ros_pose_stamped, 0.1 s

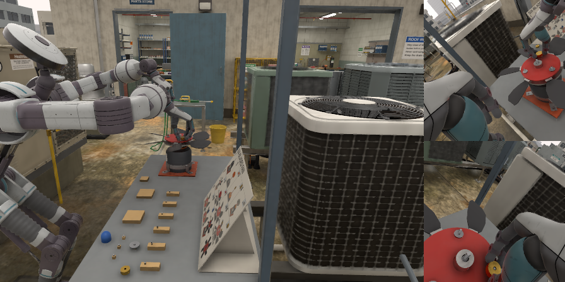R 749 88 212, 1 1 -100, 98 19 1, 17, tips 13 36 153, 34 72 155, 8 75 155. L 637 414 330, 1 0 -100, -89 46 0, 27, tips 21 -35 153, 34 -81 155, 9 -82 155. Base. Camera 752 -1294 637, 10 94 -31, 99 -10 2
right_pose: {position: {x: 0.7486, y: 0.0875, z: 0.2122}, orientation: {x: 0.635, y: 0.773, z: 0.004, w: 0.000}}
right_gripper: {position: 0.0171}
right_thumb: {thumb_x: 0.0135, thumb_y: 0.0363, thumb_z: 0.1531}
right_index: {index_x: 0.0345, index_y: 0.0722, index_z: 0.1546}
right_middle: {middle_x: 0.0084, middle_y: 0.0753, middle_z: 0.1545}
left_pose: {position: {x: 0.6370, y: 0.4137, z: 0.3298}, orientation: {x: -0.522, y: 0.853, z: -0.001, w: 0.003}}
left_gripper: {position: 0.0265}
left_thumb: {thumb_x: 0.0213, thumb_y: -0.0347, thumb_z: 0.1529}
left_index: {index_x: 0.0338, index_y: -0.0812, index_z: 0.1546}
left_middle: {middle_x: 0.0091, middle_y: -0.0820, middle_z: 0.1548}
base: {forward: 0.0000, left: 0.0000, turn_left: 0.000}

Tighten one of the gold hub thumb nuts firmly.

right_pose: {position: {x: 0.7493, y: 0.0871, z: 0.2117}, orientation: {x: 0.636, y: 0.772, z: 0.003, w: 0.000}}
right_gripper: {position: 0.0175}
right_thumb: {thumb_x: 0.0136, thumb_y: 0.0376, thumb_z: 0.1527}
right_index: {index_x: 0.0345, index_y: 0.0735, index_z: 0.1546}
right_middle: {middle_x: 0.0084, middle_y: 0.0773, middle_z: 0.1545}
left_pose: {position: {x: 0.6374, y: 0.4132, z: 0.3297}, orientation: {x: -0.522, y: 0.853, z: -0.001, w: 0.003}}
left_thumb: {thumb_x: 0.0215, thumb_y: -0.0350, thumb_z: 0.1531}
left_index: {index_x: 0.0333, index_y: -0.0814, index_z: 0.1546}
base: {forward: -0.0001, left: -0.0001, turn_left: 0.000}
